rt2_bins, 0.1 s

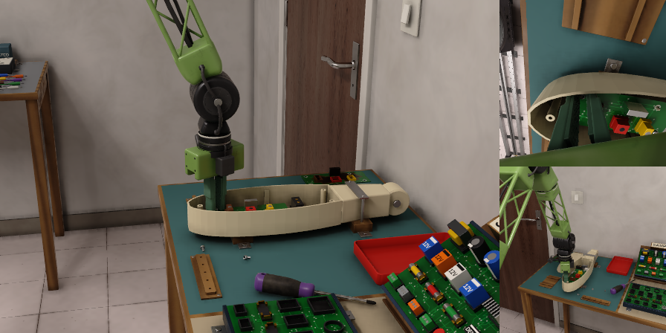R 754 -12 838, -1 0 -100, 89 45 -1, 12. Base. Camera 584 -1248 1414, 18 92 -36, 98 -19 0

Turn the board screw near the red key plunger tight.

0 127 125 128 128 128 128 226 128 128 128
